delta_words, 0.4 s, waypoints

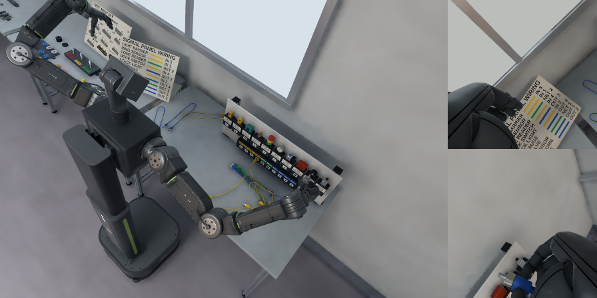R 425 892 558, 4 37 93, 93 33 -17, 3, tips 14 27 91, 15 48 92, 5 38 53, -9 36 47, -18 35 43. L -460 803 1232, 0 100 0, -66 0 -75, 81, tips 13 10 103, 18 -89 104, 3 -90 105, -11 -90 102, -24 -88 86. Base. Camera 1390, 10 79 60, 99 -13 0

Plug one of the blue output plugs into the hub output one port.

R left 67 down 87 near 15 tipnear 4 cw 2 tipleft 7 close 3t501511495i502490494m500500500r500500500l500500500 L left 1 up 1 near 1 tipaway 0 B500500500
